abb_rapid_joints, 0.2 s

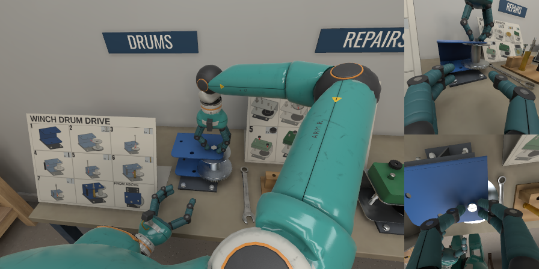R joints 103 67 -91 96 -79 77 -24, 502 -240 144, -1 -1 -100, -29 -96 1, 22, tips 0 -20 146, 12 19 147, -12 19 147. L joints 13 11 -55 112 -56 -26 148, 375 -122 76, 79 -61 0, -61 -79 -1, 62, tips 0 40 146, 12 -39 147, -12 -39 147. Torso joints 464. Base. Camera -11 -182 648, 75 -4 -66, -10 -99 -6
T_ROB_R: MoveAbsJ [103.1,67.1,-91.0,96.2,-78.6,77.3,-24.2], vmax, fine, tool0;
T_ROB_R: g_MoveTo 22.3;
T_ROB_R: Set_thumb [0.0,-20.2,145.7];
T_ROB_R: Set_index [11.5,19.2,146.6];
T_ROB_R: Set_middle [-11.5,19.2,146.6];
T_ROB_L: MoveAbsJ [12.6,10.7,-54.7,112.2,-55.9,-26.0,148.0], vmax, fine, tool0;
T_ROB_L: g_MoveTo 62.0;
T_ROB_L: Set_thumb [0.0,40.2,145.7];
T_ROB_L: Set_index [11.5,-38.9,146.6];
T_ROB_L: Set_middle [-11.5,-39.1,146.9];
Set_torso [464.0];
Set_base [0.0,0.0,0.0];

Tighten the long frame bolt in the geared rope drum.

T_ROB_R: MoveAbsJ [101.3,67.3,-88.6,96.2,-79.4,78.5,-50.8], vmax, fine, tool0;
T_ROB_R: g_MoveTo 22.5;
T_ROB_R: Set_thumb [0.0,-21.0,145.3];
T_ROB_R: Set_index [11.5,19.1,146.3];
T_ROB_R: Set_middle [-11.5,19.3,146.4];
T_ROB_L: g_MoveTo 63.0;
T_ROB_L: Set_thumb [0.0,40.6,145.7];
T_ROB_L: Set_index [11.5,-39.2,146.7];
T_ROB_L: Set_middle [-11.5,-39.0,147.0];
Set_base [-0.1,0.1,0.0];
